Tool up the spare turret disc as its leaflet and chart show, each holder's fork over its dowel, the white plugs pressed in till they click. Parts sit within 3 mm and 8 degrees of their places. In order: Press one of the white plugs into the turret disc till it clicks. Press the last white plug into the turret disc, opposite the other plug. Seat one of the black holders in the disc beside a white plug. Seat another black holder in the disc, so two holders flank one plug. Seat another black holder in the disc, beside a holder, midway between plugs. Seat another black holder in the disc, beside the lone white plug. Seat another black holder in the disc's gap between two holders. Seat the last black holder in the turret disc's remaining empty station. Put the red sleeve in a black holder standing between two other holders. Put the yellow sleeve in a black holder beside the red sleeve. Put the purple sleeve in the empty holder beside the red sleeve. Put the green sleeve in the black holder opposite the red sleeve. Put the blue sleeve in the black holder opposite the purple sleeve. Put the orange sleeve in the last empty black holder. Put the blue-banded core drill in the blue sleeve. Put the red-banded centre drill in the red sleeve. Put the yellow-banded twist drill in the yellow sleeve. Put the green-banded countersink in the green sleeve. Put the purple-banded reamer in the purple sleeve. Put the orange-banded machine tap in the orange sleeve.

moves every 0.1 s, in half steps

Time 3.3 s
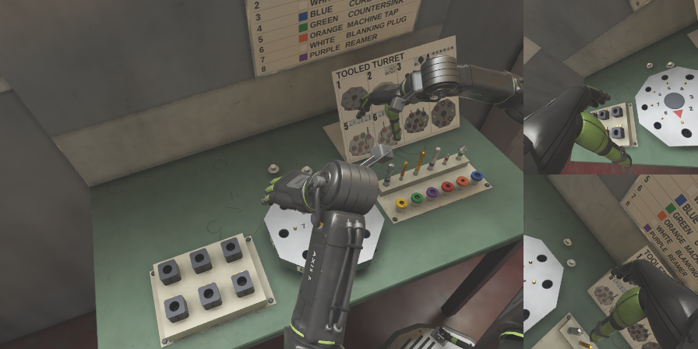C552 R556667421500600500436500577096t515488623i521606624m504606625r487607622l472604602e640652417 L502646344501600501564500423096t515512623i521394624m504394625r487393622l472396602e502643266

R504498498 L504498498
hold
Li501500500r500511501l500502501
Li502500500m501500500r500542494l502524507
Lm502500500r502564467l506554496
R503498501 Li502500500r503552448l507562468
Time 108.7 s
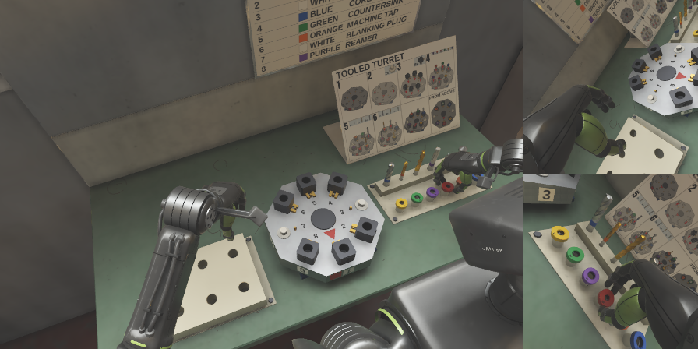C552 R611720410500600500432500573031t515522624i524571626m506565626r490540566l479539560e692654355 L466662352500600500483501401058t515490625i524417626m506417625r490460566l479460559e442645262

Rt501512498i499493499m500497498r500500497l501500497
Rt500507499i499497500m500497499
R499496498t500503500r500500497l501501497
R499488498t500504499i500498499r500500497
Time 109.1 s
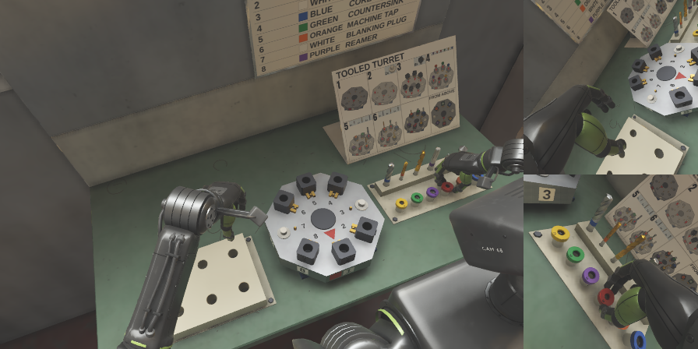C552 R611720410501600500432500573027t515525624i523568625m506566625r490540563l479539557e692654355 L467662352500600501483501401058t515490625i524417626m506417625r490460566l479460559e442645262

R499474498l500500498
R501454497t500507499i500496500m500495499r500500497l500500498
R498438496i500496500l500500498
R483432488500496500500t500508498m500495498r500501497l500501498
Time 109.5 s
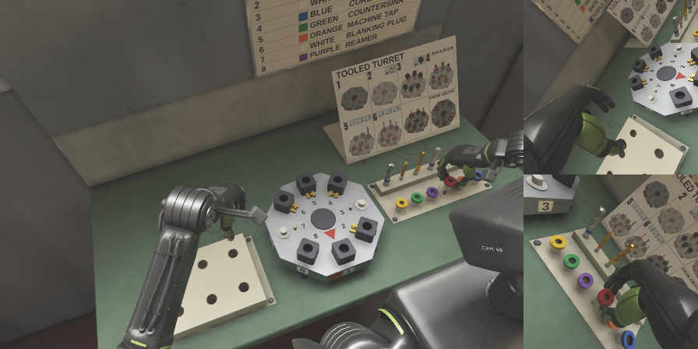C552 R610711409500600500432500573026t515525624i524567626m506565625r490540560l479540554e693653354 L467662352500600500483501401058t515490625i524417626m506417625r490460566l479460559e442645262

R464436475500492500500t500509498i499496499m500495498l500501498
R444446460500486500500t501511498i499495499m500494498r500501498
R429456452498482501500r500501498
R420468447498478501500l500501499e465512558
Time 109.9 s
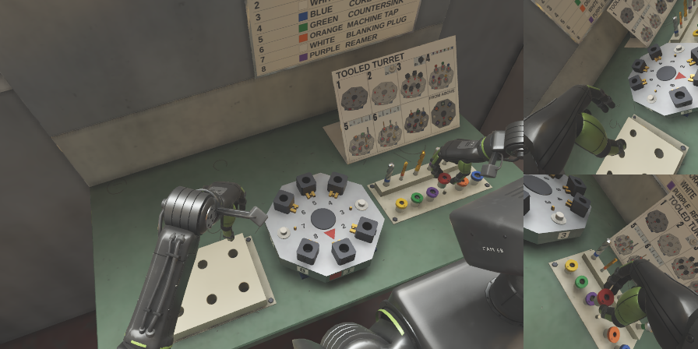C552 R599699402500600500425500566025t515526624i524567626m506565625r490541557l478541552e689654360 L467662352500600501483501401058t515490625i524417626m506417625r490460566l479460559e442645262

R416476442500474500500m500493498r499501499
R413478441501472502500
R415482440501474502500
R415482440500474500500t500511497i499494498r500501499
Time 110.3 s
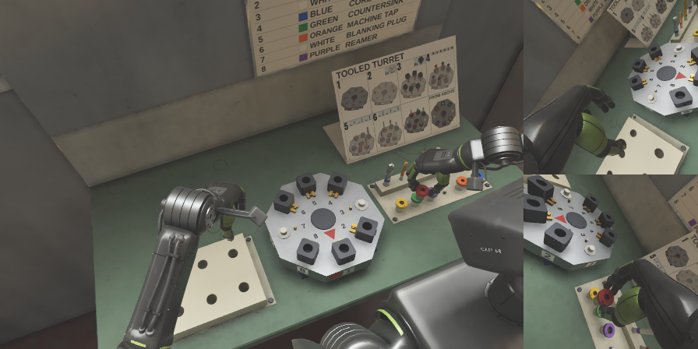C552 R580695389500600501413500550025t515525624i524567626m506564626r490542556l478542551e677657375 L466662352500600500483501401058t515490625i524417626m506417625r490460566l479460559e442645263

R415482440498474501500
R414482439498472501500
R414482439500472500500
R415482440501474502500
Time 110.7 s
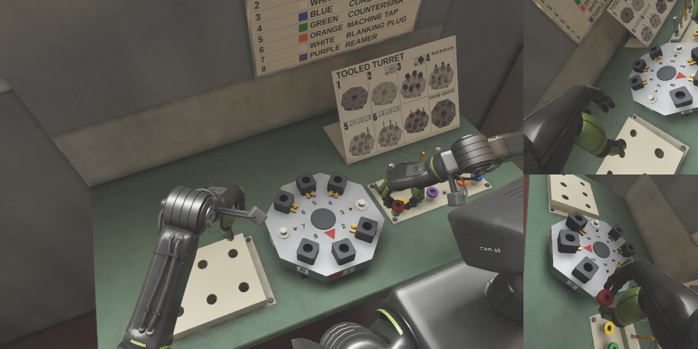C552 R561691376501600500405501531025t515525624i523566625m506564625r490543556l478542551e656660390 L466662352500600500483500401058t515490625i524417626m506417625r490460566l479460559e442645262

R417480441501474502500
R417480440498474501500
R417482441498474501500 L504498498
R421486444501480502500
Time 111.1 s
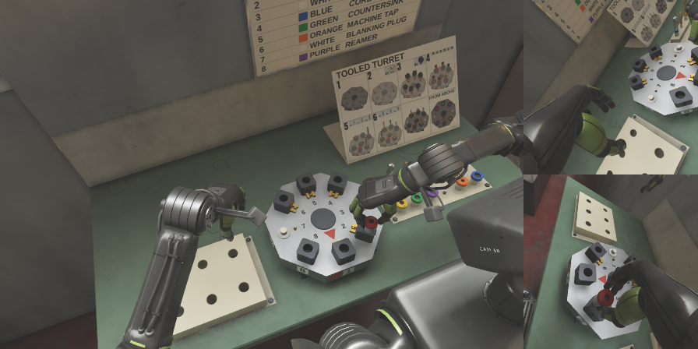C552 R541688363501600500401501511025t515525624i523566625m506564625r490543556l478542551e630658398 L466662352500600501483501401058t515490625i524417626m506417625r490460566l479460559e442645262

R430490449501486502500
R448502460501492502500
R468514475499496503500
R487518486
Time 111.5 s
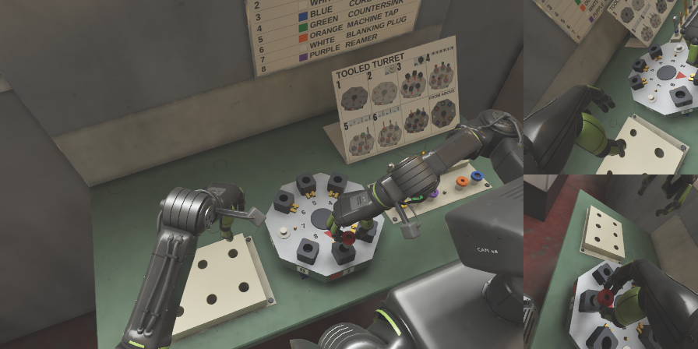C552 R529689354500600500400500504025t515525624i523566625m506564625r490543556l478542551e614658398 L466663352501600501483501401058t515490625i524417626m506417625r490460566l479460559e442645263

R498514496
R504508498
hold
hold
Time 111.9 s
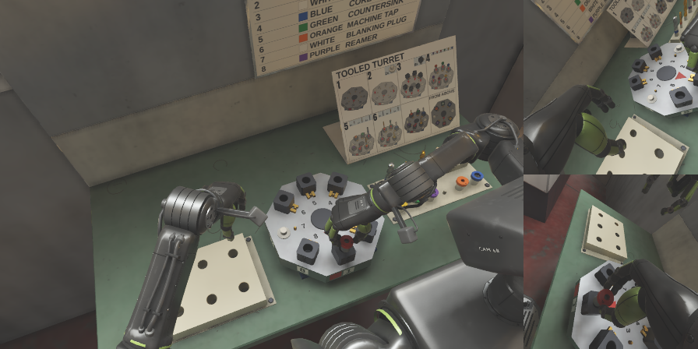C552 R528691353500600500400500504025t515525624i523566625m506564625r490543556l478542551e613660398 L466662352500600501483501401058t515490625i524417626m506417625r490460566l479460559e442645263

hold
hold
R502496499502500499500
R504498503
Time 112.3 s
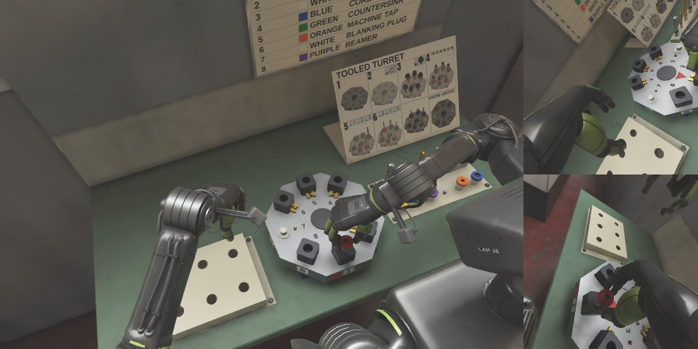C552 R528691353500600500400500504025t515525624i523566625m506564625r490543556l478542551e613660398 L466663352501600501483501401058t515490625i524417626m506417625r490460566l479460559e442645262

R503504507
R503510507
R504514503
R502518499
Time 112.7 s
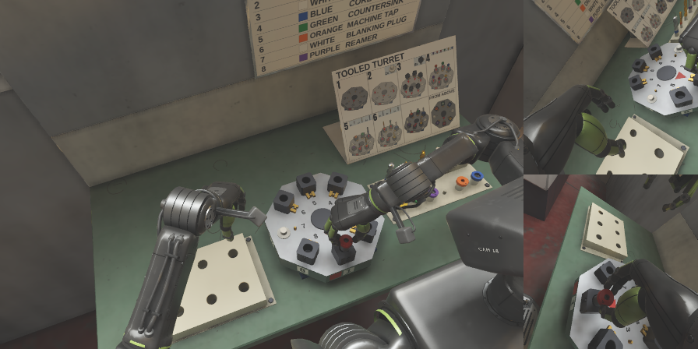C552 R528693355500600500400500504025t515525624i523566625m506564625r490543556l478542551e614661398 L466663352501600501483501401058t515490625i524417626m506417625r490460566l479460559e442645262

R502524499
R504526498
R504520498
R504512498
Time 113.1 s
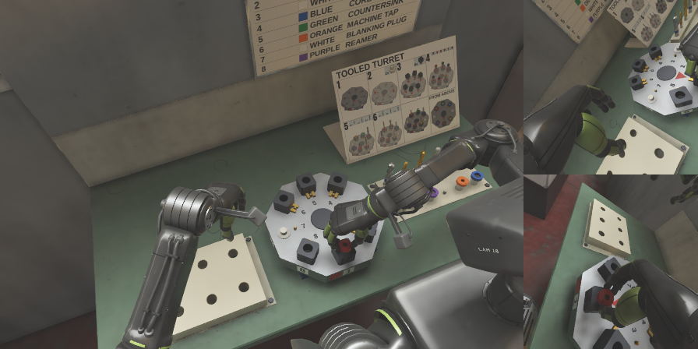C552 R528699355500600500400500504025t515525624i523566625m506564625r490543556l478542551e615665397 L466663352501600501483501401058t515490625i524417626m506417625r490460566l479460559e442645262

R504506498
hold
hold
hold
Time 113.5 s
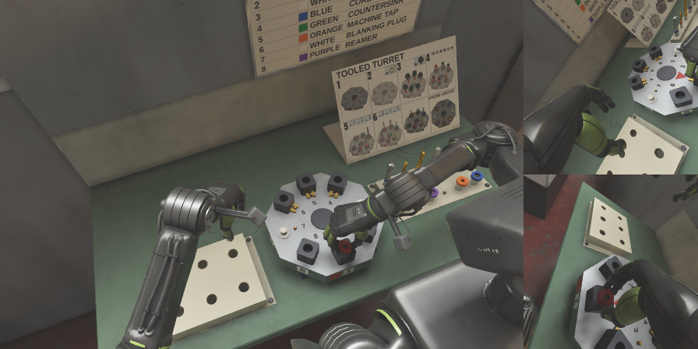C552 R528700355500600500400500504025t515525624i523566625m506564626r490543556l478542551e615665397 L466663352501600501483501401058t515490625i524417626m506417625r490460566l479460559e442645262

hold
hold
hold
R505498497
hold
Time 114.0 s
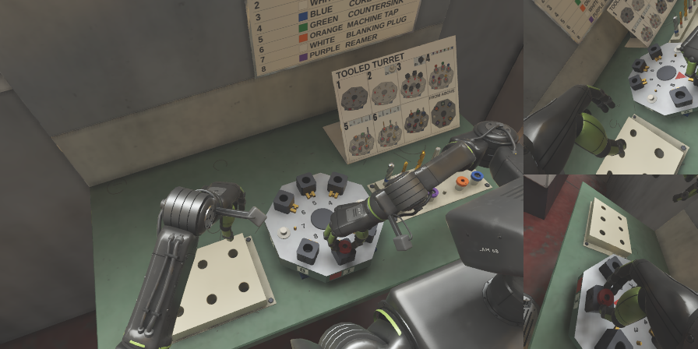C552 R528700355500600500400500504025t515526624i524566625m506564626r490543556l478542551e615665397 L466663352501600501483501401058t515490625i524417626m506417625r490460566l479460559e442645262

hold
R504496498t501509498i500496499m500495498
Rt500503500i500499500m500498500
Rt500499500i500501500m500501500
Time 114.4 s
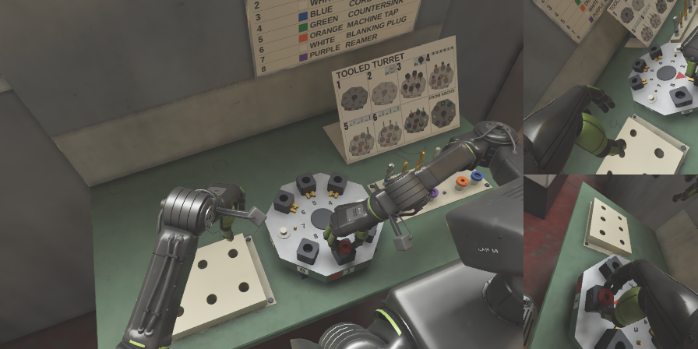C552 R528700355500600500400500504026t515525624i524567625m506565626r490543556l478542551e616665397 L466663352501600501483501401058t515490625i524417626m506417625r490460566l479460559e442645262

R504494498t500497500i500503500m500503500
R504486498t500495500i500505500m500505500
R504474500t500491500i500509500m500513499r500500503l501498502
R508462503t500494500i500507500m500510499r500499504l501497503
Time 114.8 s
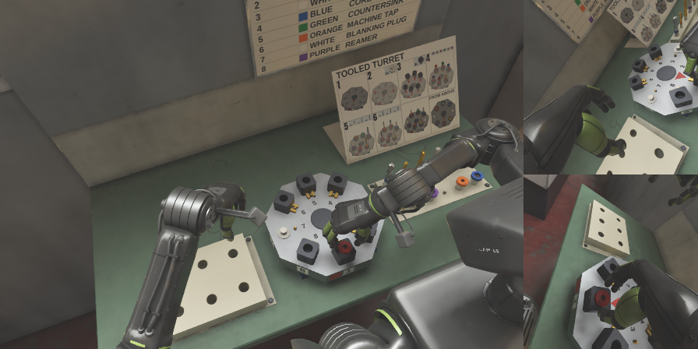C552 R529696355500600500400500504041t515518624i524574625m506574626r490542557l478541552e615663397 L466662352501600501483501401058t515490625i524417626m506417625r490460566l479460559e442645262

R514454511500502500500t500497500i500504500m500506499r500498507l501498506
R532462525500506500500r500499504l500499505
R550480541500508500500r500500504
R566502555500514500500r500500502l500500502
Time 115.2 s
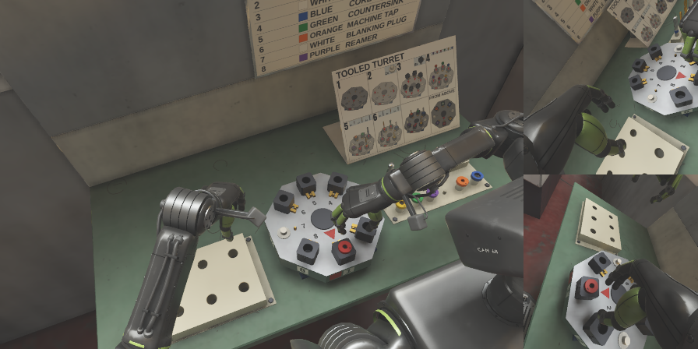C552 R536690362500600501400500509045t515517624i524576625m506577625r490541563l478539557e623659398 L466663352501600501483501401058t515490625i524417626m506417625r490460566l479460559e442645262

R575518562500518500500r500500502l501500502
R579528565500518500500r500500502
R577534566500518500500
R576536564500520500500r500499501l500500501
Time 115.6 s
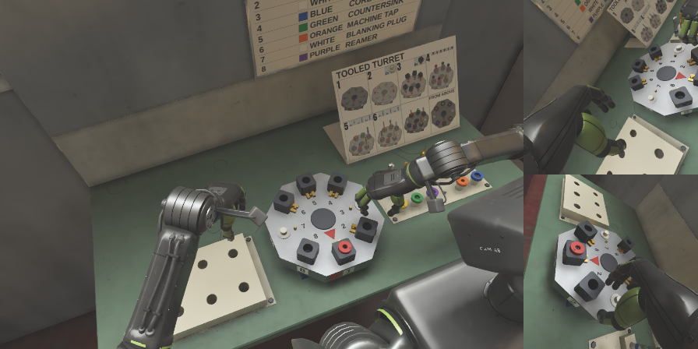C552 R553697377500600500403500523045t515517624i524576625m506577625r490541565l479539559e647662393 L466662352501600501483501401058t515490625i524417626m506417625r490460566l479460559e442645262

R576536564500520500500r500499501
R576538564500520500500
R573540563500520500500
R567548555502516499500
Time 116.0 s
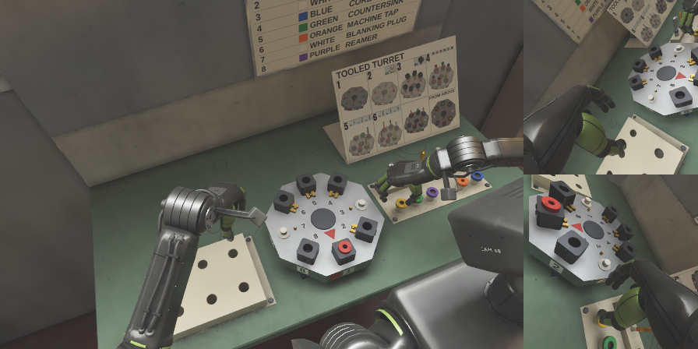C552 R569706391499600500407499538045t515517624i524576625m506577625r490540566l479539560e667664383 L466662352501600501483501401058t515490625i524417626m506417625r490460566l479460559e442645262

R557554546501512497500
R536554530
R516550510500502500500
R505536502
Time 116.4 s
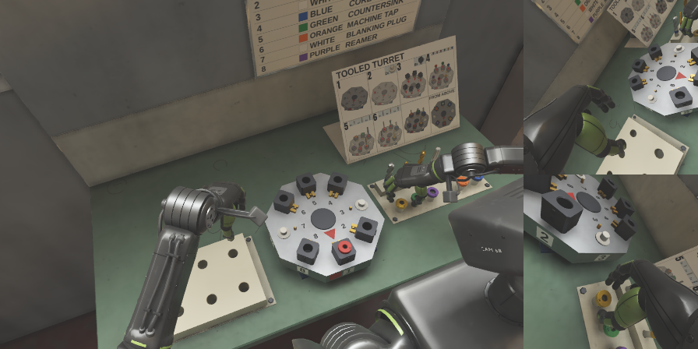C552 R576718397500600500409500541045t515517624i524576625m506577625r490540566l479539560e673667377 L466662352501600500483501401058t515490625i524417626m506417625r490460566l479460559e442645262

R502522499
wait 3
R502498499
hold
R500500500
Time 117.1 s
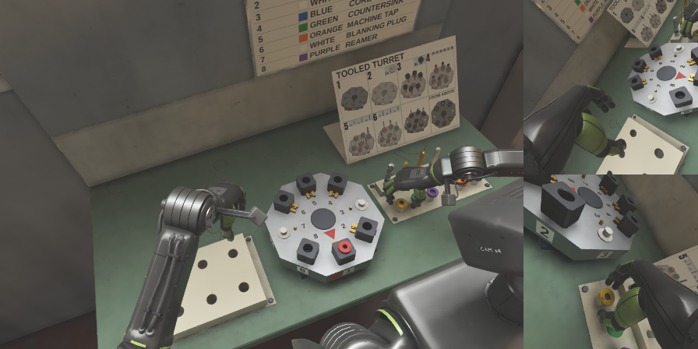C552 R575720397500600500409500541045t515517624i524576625m506577625r490540566l479539560e673668377 L466662352500600501483501401058t515490625i524417626m506417625r490460566l479460559e442645262

hold
hold
hold
Rt500505500i500495500m500496500
hold
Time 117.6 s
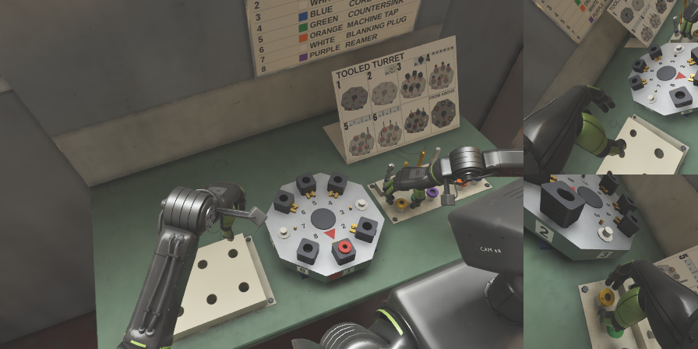C552 R575720397500600500409500541041t515519624i524574625m506575625r490540566l479539560e673668377 L466662352501600501483501401058t515490625i524417626m506417625r490460566l479460559e442645262

Rt500505500i500495500m500496500
Rt500504500i500495500m500496500
Rt500504500i500495500m500496500
Rt500504500i500495500m500496500
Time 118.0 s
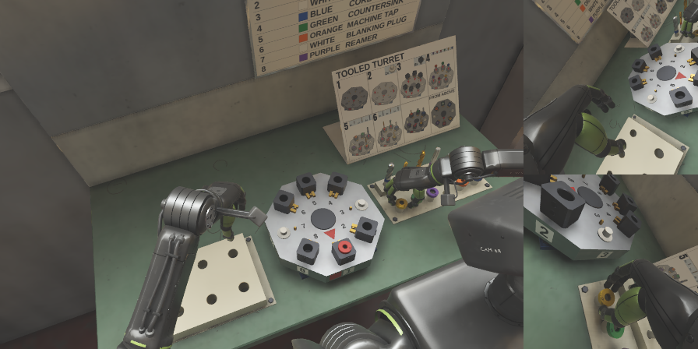C552 R575720397500600500409500541029t515524625i524568626m506569625r490540566l479539560e673668377 L466662352501600501483501401058t515490625i524417626m506417625r490460566l479460559e442645262

Rt500504500i500495500m500496500
Rt499500500i500499500m500496500
Rt500499500m500496501
Rm500496501
Rt500504499i499497499m500500499
Rt501509498i499495499m500499498r500500499l500500499
Rt501511498i499495499m500498498r500500497l501500497
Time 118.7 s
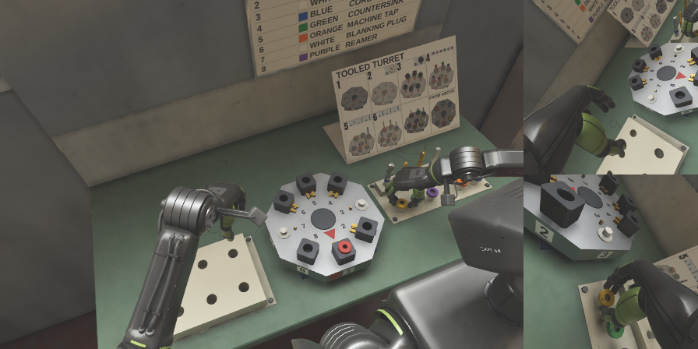C552 R575720397500600500409500541027t515525624i524566625m506566625r490540566l479539560e673668377 L466662352501600501483501401058t515490625i524417626m506417625r490460566l479460559e442645262

hold
R502492499t500508498r500500497
R502480499i499494499m500497499r500500497l501500497
R501462497e500480504
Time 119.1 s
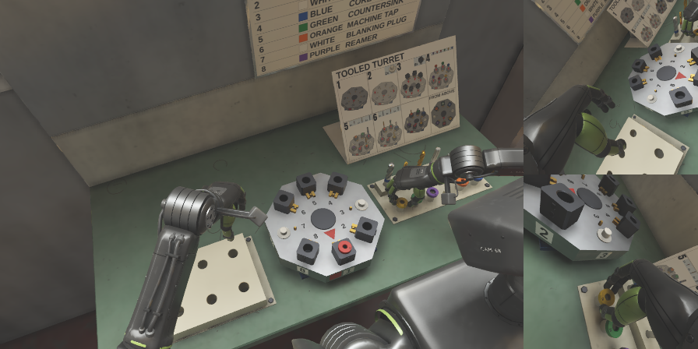C552 R575718397500600500409500541025t515526624i524566626m506566625r490540562l479539556e673667377 L466662352501600500483501401058t515490625i524417626m506417625r490460566l479460559e442645262

R498446496r500500497
R489434490500498500500t501508499r500500497l500500498
R472430473500492500500t501510498m500496499l500500498
R454432458500488500500t502511498i499494498r500501498l500501498
